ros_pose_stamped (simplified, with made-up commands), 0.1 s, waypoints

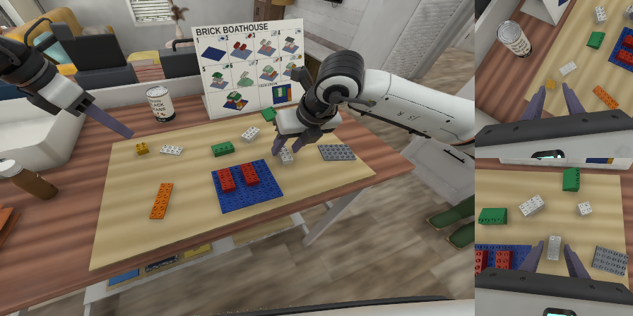R 494 -173 43, 34 4 -94, 11 -99 0, 52. L 527 264 119, 29 -26 -92, -65 -76 1, 44. Base. Camera 148 -6 406, 66 -5 -75, -8 -100 0
right_pose: {position: {x: 0.4936, y: -0.1732, z: 0.0430}, orientation: {x: -0.983, y: -0.054, z: -0.174, w: 0.011}}
right_gripper: {position: 0.0524}
left_pose: {position: {x: 0.5269, y: 0.2642, z: 0.1188}, orientation: {x: 0.920, y: -0.339, z: 0.185, w: 0.071}}
left_gripper: {position: 0.0444}
base: {forward: 0.0000, left: 0.0000, turn_left: 0.000}

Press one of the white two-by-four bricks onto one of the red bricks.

right_pose: {position: {x: 0.4941, y: -0.1729, z: 0.0324}, orientation: {x: -0.983, y: -0.061, z: -0.173, w: 0.012}}
left_pose: {position: {x: 0.5264, y: 0.2645, z: 0.1186}, orientation: {x: 0.920, y: -0.339, z: 0.185, w: 0.071}}
base: {forward: -0.0006, left: 0.0000, turn_left: 0.000}
